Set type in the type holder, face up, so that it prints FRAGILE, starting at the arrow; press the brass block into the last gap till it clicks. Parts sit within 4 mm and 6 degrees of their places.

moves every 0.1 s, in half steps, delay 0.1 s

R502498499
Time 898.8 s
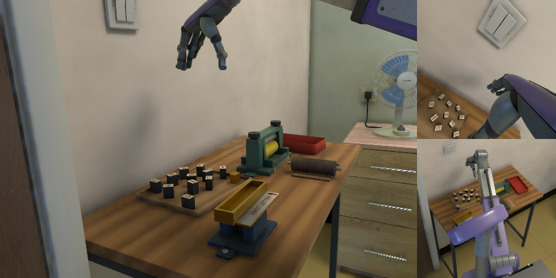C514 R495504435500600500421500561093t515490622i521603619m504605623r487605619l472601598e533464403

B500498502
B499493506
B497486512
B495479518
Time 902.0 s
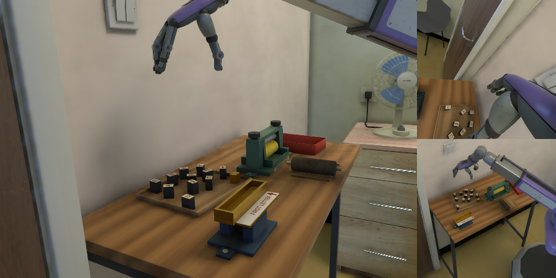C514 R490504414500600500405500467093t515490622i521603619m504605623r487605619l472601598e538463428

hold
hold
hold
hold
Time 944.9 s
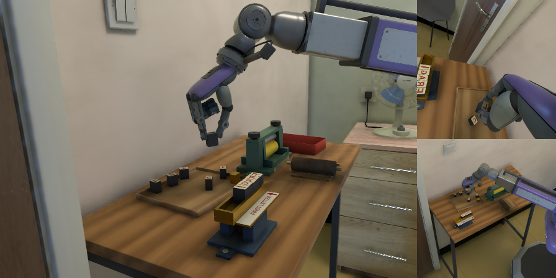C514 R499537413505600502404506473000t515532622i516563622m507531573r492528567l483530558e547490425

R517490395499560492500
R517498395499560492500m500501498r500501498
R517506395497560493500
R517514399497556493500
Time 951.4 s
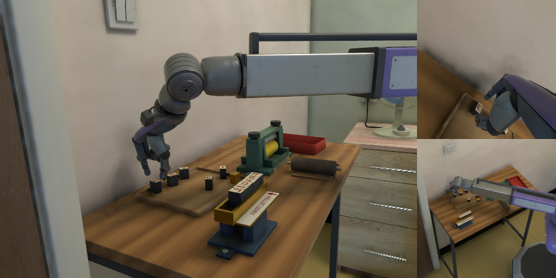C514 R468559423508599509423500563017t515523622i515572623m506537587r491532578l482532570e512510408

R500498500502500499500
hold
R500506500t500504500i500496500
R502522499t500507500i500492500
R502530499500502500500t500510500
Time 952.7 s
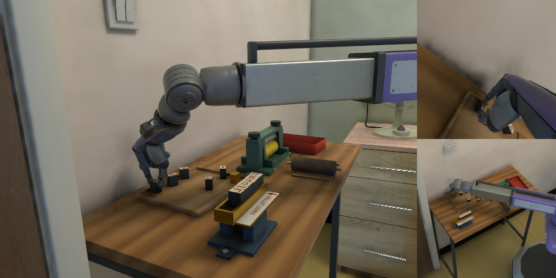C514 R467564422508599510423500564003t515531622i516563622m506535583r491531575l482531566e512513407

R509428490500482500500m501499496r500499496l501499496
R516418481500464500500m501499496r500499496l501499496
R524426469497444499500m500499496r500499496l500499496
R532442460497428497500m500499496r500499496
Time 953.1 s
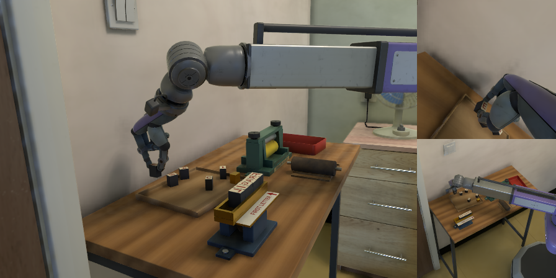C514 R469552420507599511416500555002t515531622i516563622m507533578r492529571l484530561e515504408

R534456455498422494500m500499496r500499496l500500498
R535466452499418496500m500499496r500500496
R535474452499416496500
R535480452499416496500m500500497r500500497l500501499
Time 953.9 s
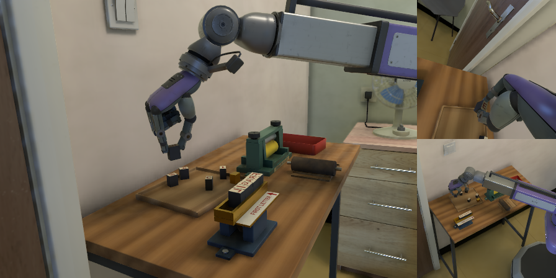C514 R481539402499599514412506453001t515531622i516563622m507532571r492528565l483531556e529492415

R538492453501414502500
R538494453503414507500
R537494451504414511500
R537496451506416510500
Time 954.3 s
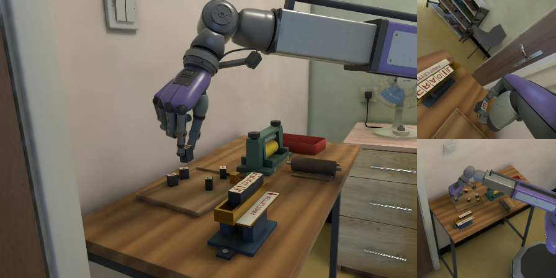C514 R488538393488598514452507412001t515531622i516563622m507532570r492529564l483531556e528490416

R538498453510418509500
R538502453511418506500
R537502451512418504500
R535504452511418502500
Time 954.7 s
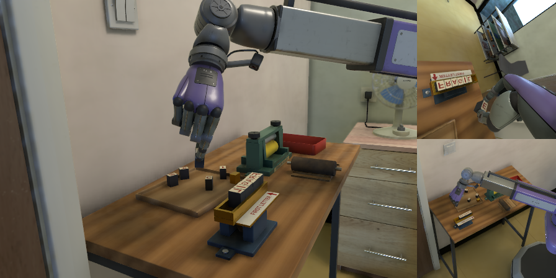C514 R495538383474596510505511401001t515531622i516563622m507532570r492529564l483531556e527490410

R535506452513418499500
R534510455512420493500
R531512458513422484500t503513496r500500499
R525518465512432482500
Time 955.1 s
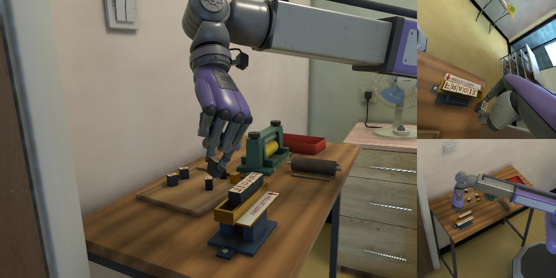C514 R501539374470595502555519419001t515531622i516563622m507532570r492529564l483531556e522489399

R519524471509446486500
R514528482505464492500
R509524490502482495500
R504516499
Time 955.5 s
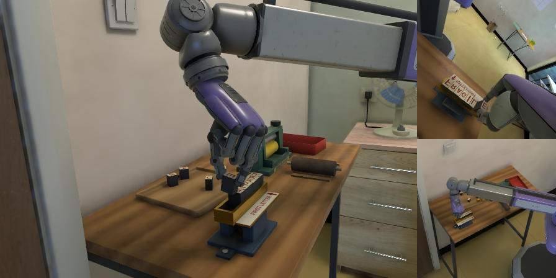C514 R505544367479598499583518447001t517532622i516563622m507532570r492529564l483531556e515493387

hold
hold
hold
R501500502499496503500
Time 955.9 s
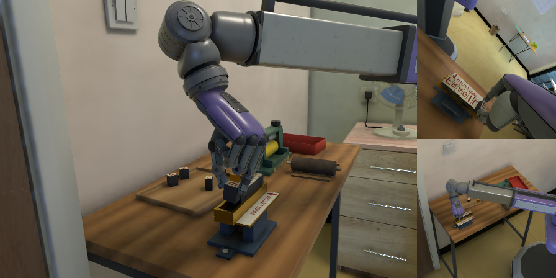C514 R506546367480598499585517449001t517532622i516563622m507532570r492529564l483531556e514495386

R501504502497494503500
R503506501497496503500
R503506501
R503504501498500501500
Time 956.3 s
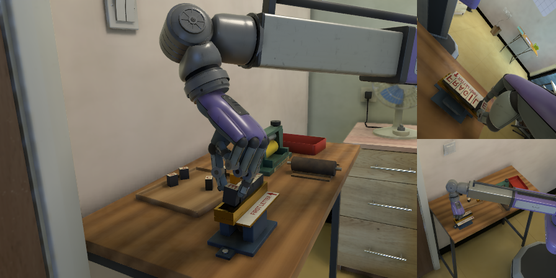C514 R506547367478598497586518451001t517532622i516563622m507532570r492529564l483531556e515495387

R503502501497500497500
R501502504495500493500
R498504505493500488500
R497506508490500485500
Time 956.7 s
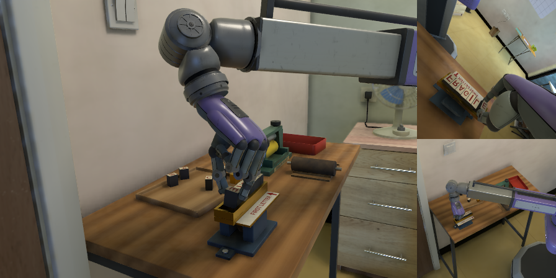C514 R506548367481598495586514451001t517532622i516563622m507532570r492529564l483531556e514497387

R497508508490500485500t500512496l501500501
R498508507492500486500
R498506505494500490500
hold
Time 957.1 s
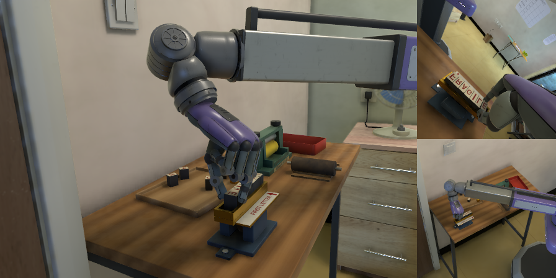C514 R505550367491599489587502451001t516532622i516563622m507532570r492529564l483531556e509501391

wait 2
Rt501506498i501494499
Rt501500500i500501500r500500499l500500499
Rt500499500r500500499l500500499
Rt500499500r499500500l500500501
Rt500499500i500501500r500500501l500500501
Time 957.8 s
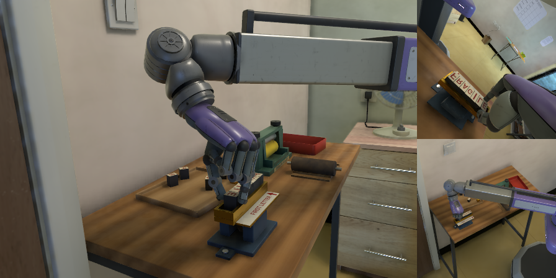C514 R505550368492599488587501451003t516530622i516565623m507532570r492529563l483531555e507502391

R501494502t500499500
R502484506500502500500t500495500i500505500m500500501l500500501
R502470512501508502500t500494500i500507500m500500506r500500505l500499505
R508464531502526510500t499495500i499506500m500502511r499501510l500500509
R512464553500544522500i499503500m500501508l500501510
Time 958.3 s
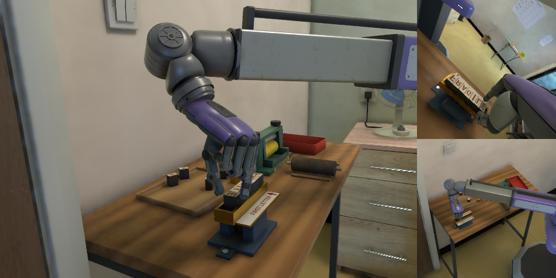C514 R505548368492599488586501449010t516526622i516569623m507532572r492529566l482531557e508499392

R517472573494558534500i499500500r499501506l500501506
R517482582488564541500m500501503r500501503
R514490587483566533500r500501503l500501502
R514492591479564517500m499501503l500501502
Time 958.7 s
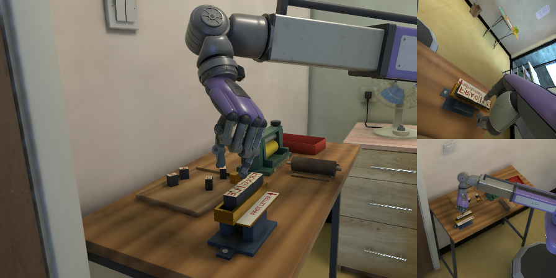C514 R507542381469595492562513422014t515524622i515572623m507533581r491530575l482531566e527494409

R510496593478562500500m499501503l500501504
R508500591478558487500m500501503
R507504590476556477500m500501503l500500502
R507506590476556471500m500501502
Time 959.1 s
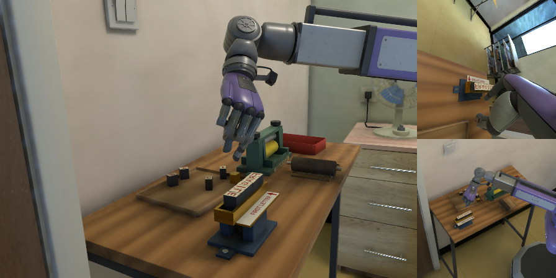C514 R508541398463593494523502403015t515524622i515572623m506535584r491531578l482532570e542496429

R504510588475558464500m500502502
R503514585478560459500m500501501
R501520581481560452500
R502524577486556447500
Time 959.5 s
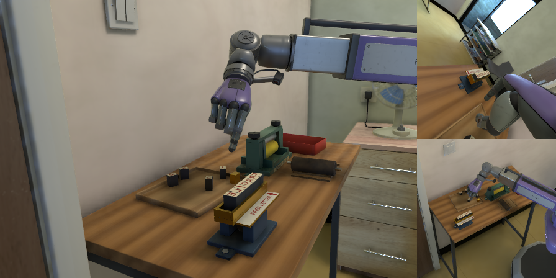C514 R510544417486598488477484404015t515524622i515571623m506536587r491531578l482532570e544502450

R500536571489550444500
R500546560492540445500
R499554541495526455500
R499554524498514467500
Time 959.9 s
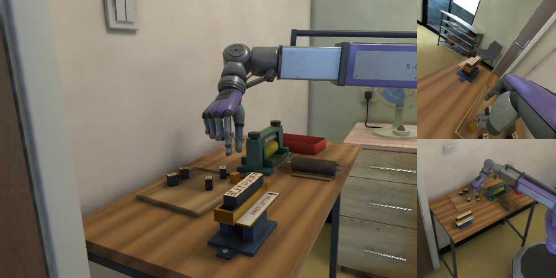C514 R511551429514597481446491416015t515524622i515571623m506536587r491531578l482532570e540507459

R499542509499504481500
R501528504501500491500
R500512500
R502504499
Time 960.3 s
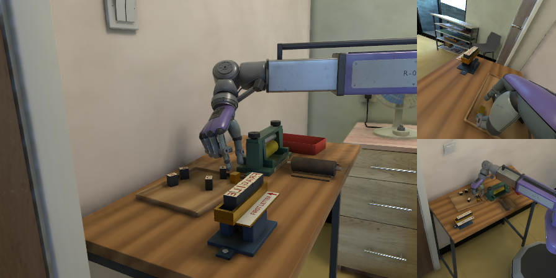C514 R511559432528593478440499420015t515524622i515571623m506536587r491531578l482532570e535514462

hold
hold
R500498500
hold
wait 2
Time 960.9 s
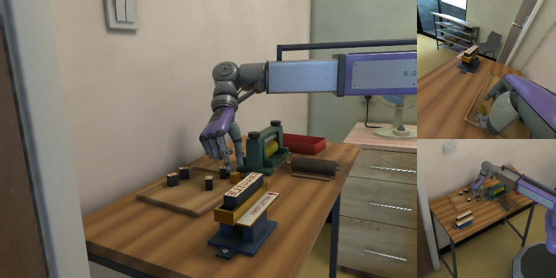C514 R511560432528594479440500420015t515524622i515571623m506536587r491531578l482532570e535514462

R499500498
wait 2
R503498501
hold
R503508501500502500500t500503500i500496500
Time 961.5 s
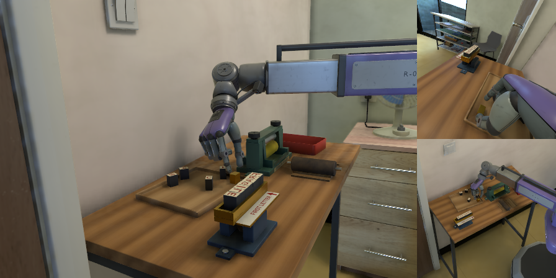C514 R511560432528594479440500420015t515524622i515571623m506536587r491531578l482532570e535514462

R500524500500504500500t500507500i500493499
R500530500500506500500t500510500i500494500
R500520500t500504500
Rt500504500i500499500
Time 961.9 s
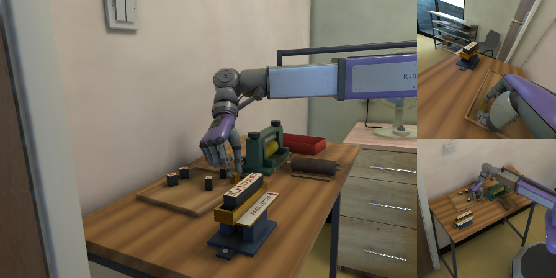C514 R511565432528594478438500421005t515531622i515565623m506536587r491531578l482532570e536518462

Rt500501499
Rt501506498i501495499m500499498r500500498l501500499
Rt501510496i502490498m500498496r500499496l501499496
Rt501511496i502490498m500498496l502499496
Rm500498496r500499496l502499496
R503492501i501490498m500498496r500499496l501500496
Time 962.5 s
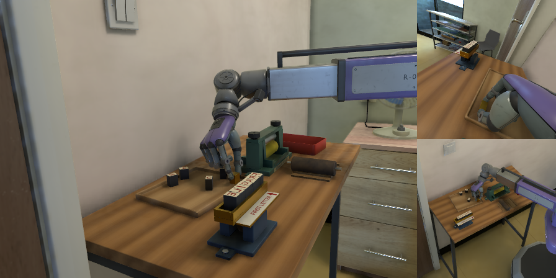C514 R511565432528594478438500421002t515533621i516564622m506534584r492530575l483531567e536518462

R503478501t501509497m500498496r500499496l501499496
R500452496500502500500m500499496r500499496l501499496
R498422488500506500500m500499496r500499496l501500496
R498406473501518497500m500499496r500499496
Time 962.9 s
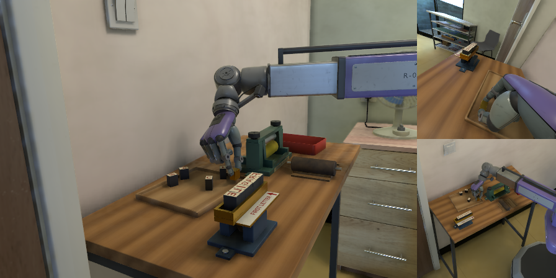C514 R511561431528594478438500422001t515533621i516565623m507532579r492529571l484530561e536515462

R496408452503530497500m500499496r500499496
R495422431503544497500m500500496r500500496l500500498
R492440417503550497500
R492456413502556495500
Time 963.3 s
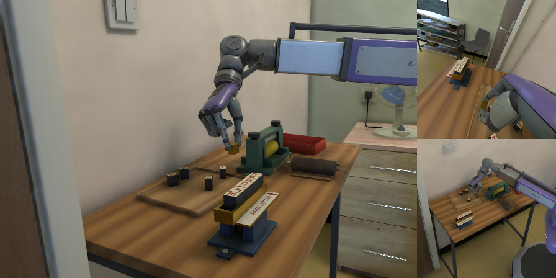C514 R510544423525594475425503434000t515533621i516565623m507532574r492528567l484531558e540500453

R490468409502558495500m500500497r500500497
R492476407502560495500
R492482407502560495500
R491488405500560494500
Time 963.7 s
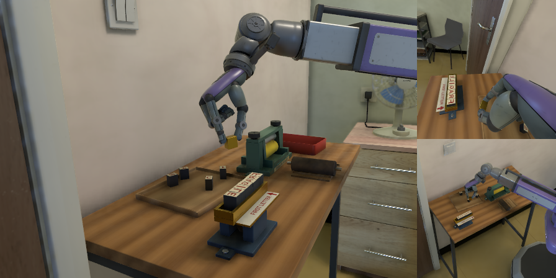C514 R507537405518593469406507468000t515533621i516565623m507532571r492528565l484531556e548494433

R491494405500560494500
R491500405500560494500
R491504405500560494500
R492512407498560494500
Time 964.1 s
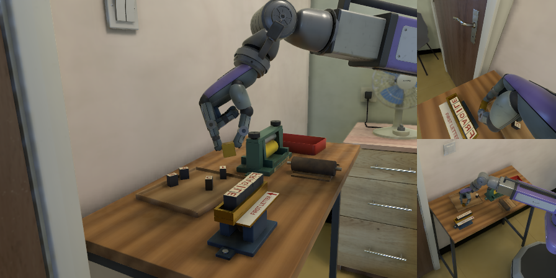C514 R505536384507593464402512513000t515533621i516565623m507532570r492528565l484531556e553492405

R492520413496556495500
R494530429497546497500
R496540450499532496500
R497540471499520498500
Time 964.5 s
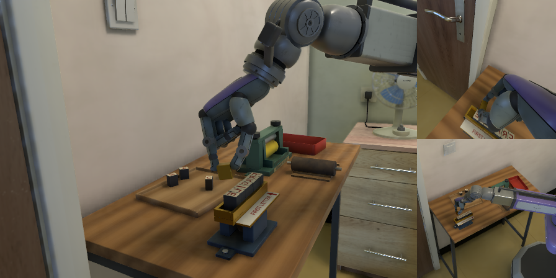C514 R503540369498592462411516542000t515533621i516565623m507532570r492528565l484531556e554494389

R500532489
R502518499
R501508504
hold
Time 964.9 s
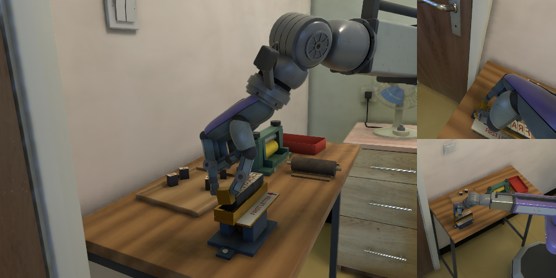C514 R503546365495592462415516550000t515533621i516565623m507532570r492528565l484531556e553500384

R501498502
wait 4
R501496504
Rt501508498r500501498
hold
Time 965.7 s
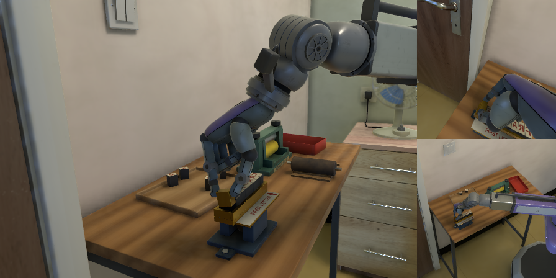C514 R503547365495592462415516550000t515533621i516565623m507532570r492528565l484531556e553500384

hold
Rt502511497i501489497
R501498502500502500500
R503500503499506503500
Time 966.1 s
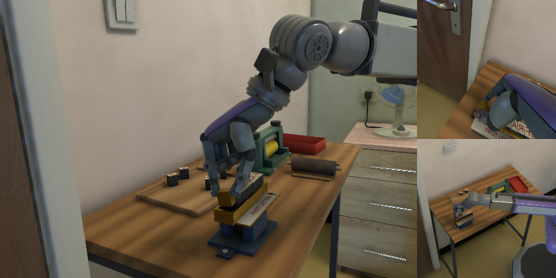C514 R503547365495592462415516550001t516532622i516564622m507532570r492529564l484531556e553500384

R505502502498508505500
R505504502
R503506501
R501504502501502502500
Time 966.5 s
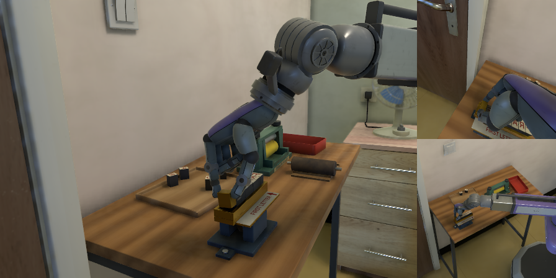C514 R503548365492592461417515553001t516532622i516564622m507532570r492529564l484531556e555501384

R499502503503502503500
R501502502505500507500
R504506500506500510500
R506508500508500516500
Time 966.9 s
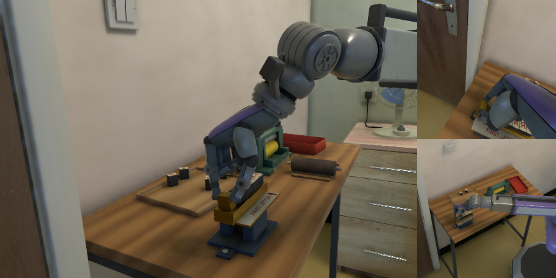C514 R503549365489592463417511554001t516532622i516564622m507532570r492529564l484531556e556502383

R508508499510500515500
R506506498508500514500
R504502499506500510500
R503500501
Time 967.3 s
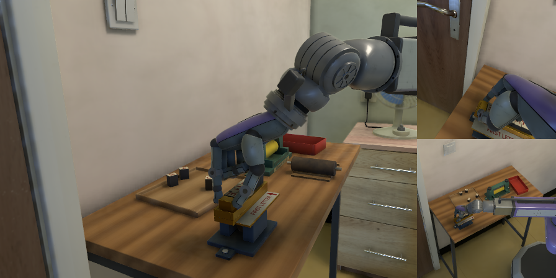C514 R504550365480593469416500554001t516532622i516564622m507532570r492529564l484531556e561506381

hold
hold
Rt500508498i501491499
Rt500503499i500497499r500500499
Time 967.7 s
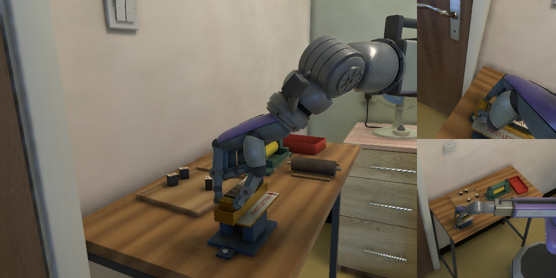C514 R504550365479593470416498554001t516532622i515564622m507532570r492529564l484531556e562507380

Rt500499500i500500499r500500501l501500500
Ri500500499r499500500l499500500
Rt500499500i500501500r500500499l499500500
R501496502i500501500r500500499l500500501
R498492501505496496500t500498500i500502500l501500500
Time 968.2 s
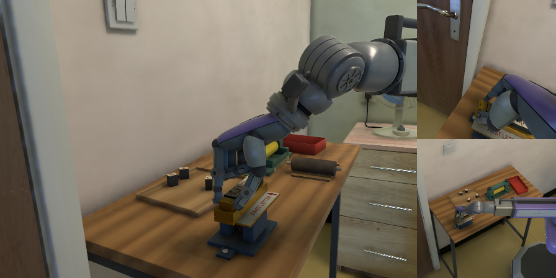C514 R504550365479593470416498554003t515531622i515566623m507532570r492529565l483530556e562507380

R496486500509492490500i500502500
R500480496518494485500i500501500
R509478490525498482500t500497500i500502500m500502505r500500503l500499504
R518484485533500481500t500496500i500503500m500501506r499501506l500500509
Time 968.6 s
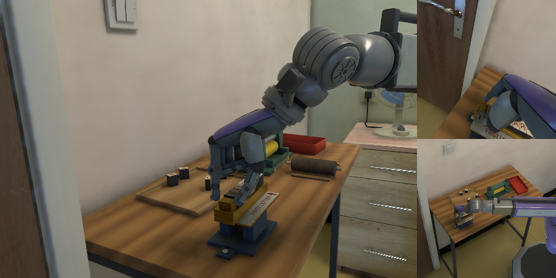C514 R504549364485596475414500551006t515529622i515567623m507532570r492529565l483530556e559504378

R521492481533500481500m500502511l500500507
R518500485528500483500m500502507l499502509
R513506489519500488500m500502506r500501503
R507514495r500501503
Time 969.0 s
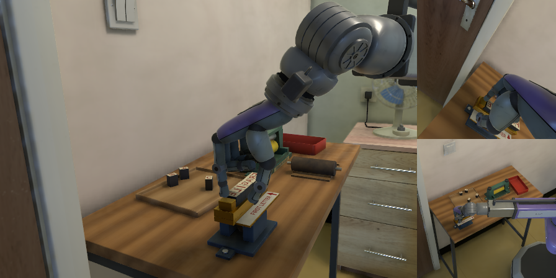C514 R508547362497600495414500551012t515525622i515570623m507534580r492530571l482530564e556500367

R506518498m500501503r500501503
R504522500499500498500m499501503r500501503l501501502
R504526500i500497500l501501502
R503530501m500501502
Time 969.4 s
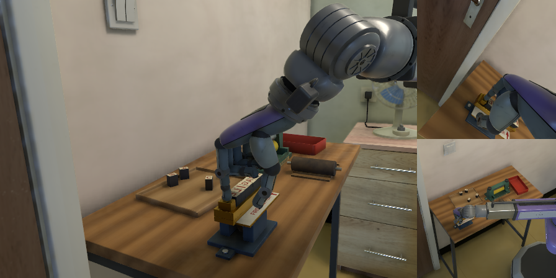C514 R509548361498600500414498551014t515525622i515573623m507536584r492531576l482532569e556501364

R503532501i500495500r499500501
Rm500500501l500500501
Ri500494500
R499522503i500493499
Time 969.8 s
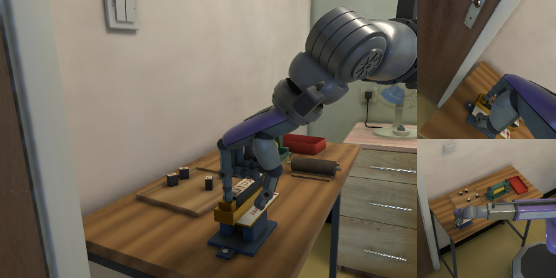C514 R509548361496600501414496551015t515525622i515573623m506536586r491532578l482532570e557502363

R498510505i500493499
R496498506i501492499
R498488505i501492499
R499486503
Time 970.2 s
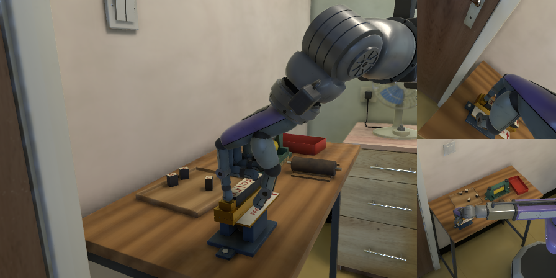C514 R509548361498600501414498551014t515525622i515571623m506536586r491532578l481532570e556501364

Ri500501500
Ri500504501
Ri500504501
Ri500503500
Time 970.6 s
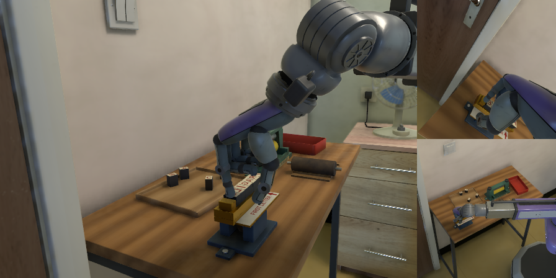C514 R509547361500600500414500551012t515525622i515567623m506536586r491532578l481532570e555499364

R501490504t500496500i500505500
R501478504t500493500i500508500
R504458509t500493500
R508436514
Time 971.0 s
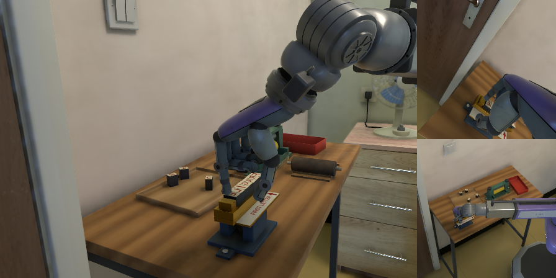C514 R509544361500600500414500551020t515520622i516575623m506536586r491532578l481532570e555496365

R513418529
R522412545
R530422561
R536440572
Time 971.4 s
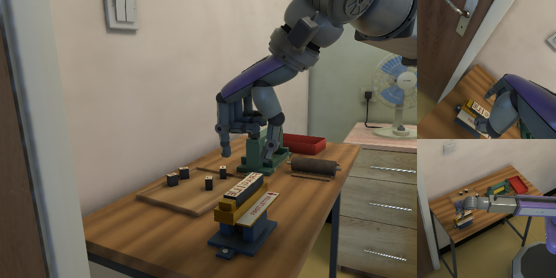C514 R511531366500600500414500551024t515518622i516577623m506536586r491532578l481532570e557486369

R536460572
R534476564
R524490551
R516496535
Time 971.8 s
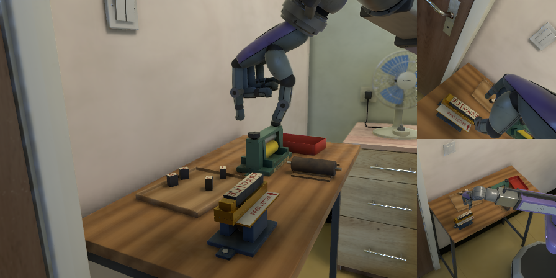C514 R517522379500600499414500551024t515518622i516577623m506536586r491532578l481532570e564479380

R508498521
hold
hold
hold
